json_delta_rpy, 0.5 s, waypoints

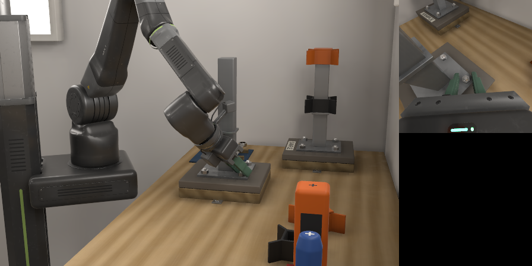R 388 -399 67, 68 23 -70, 32 -95 0, 29. Camera -21 -1540 438, 25 94 -23, 97 -26 -1

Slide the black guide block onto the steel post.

{"arm": {"position": {"x": -4.5, "y": -2.7, "z": 10.5}, "rotation": {"roll": 0.0, "pitch": -0.2, "yaw": -0.9}}}
